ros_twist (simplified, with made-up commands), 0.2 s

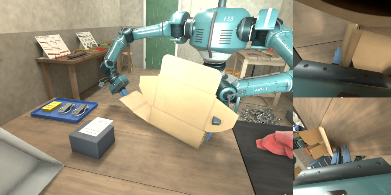R 463 -277 72, 3 67 -74, 0 -74 -67, 7. L 464 117 17, 1 -17 -99, 0 -99 17, 9. Base. Camera 1072 240 442, -76 -51 -40, -56 83 1

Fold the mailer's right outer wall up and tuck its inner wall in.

right_twist: {linear: {x: -0.006, y: 0.099, z: 0.148}, angular: {x: -0.06, y: 0.02, z: 0.00}}
right_gripper: {position: 0.028}
left_twist: {linear: {x: 0.000, y: -0.005, z: 0.001}, angular: {x: 0.44, y: 0.02, z: -0.01}}
left_gripper: {position: 0.000}
cmd_vel: {linear: {x: 0.000, y: 0.000}, angular: {z: 0.00}}
